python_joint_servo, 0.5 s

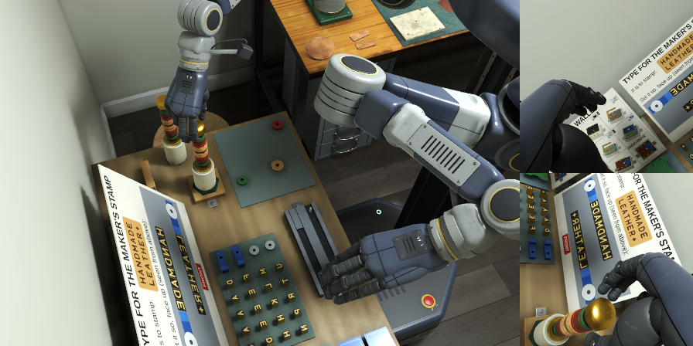R joints 51 87 -91 86 99 -53 -21, 547 -165 1082, 0 0 -100, 61 79 0, 45, tips 15 17 125, 24 77 125, 7 77 126, -10 40 66, -21 39 59. L joints -23 105 67 120 -61 -115 -95, 420 319 1261, 25 -4 -97, -95 16 -26, 96, tips 15 12 123, 21 -106 124, 4 -106 125, -13 -107 122, -28 -104 102. Torso joints 693. Base. Camera 669 549 2022, -19 -50 -85, -94 35 0
right.servo_j([0.883, 1.517, -1.594, 1.504, 1.732, -0.931, -0.370])
right.gripper.move(0.045)
right.move_thumb(0.015, 0.017, 0.125)
right.move_index(0.024, 0.077, 0.125)
right.move_middle(0.007, 0.077, 0.126)
right.move_ring(-0.010, 0.040, 0.066)
right.move_little(-0.021, 0.039, 0.059)
left.servo_j([-0.404, 1.827, 1.171, 2.099, -1.072, -2.000, -1.652])
left.gripper.move(0.096)
left.move_thumb(0.015, 0.012, 0.123)
left.move_index(0.021, -0.106, 0.124)
left.move_middle(0.004, -0.106, 0.125)
left.move_ring(-0.013, -0.107, 0.122)
left.move_little(-0.028, -0.104, 0.102)
torso.move(0.693)
base.move(0.000, 0.000, 0.000)

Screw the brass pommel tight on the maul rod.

right.servo_j([0.573, 1.419, -1.368, 0.942, 1.973, -1.611, -1.498])
left.servo_j([-0.404, 1.830, 1.166, 2.099, -1.076, -2.003, -1.652])
torso.move(0.691)
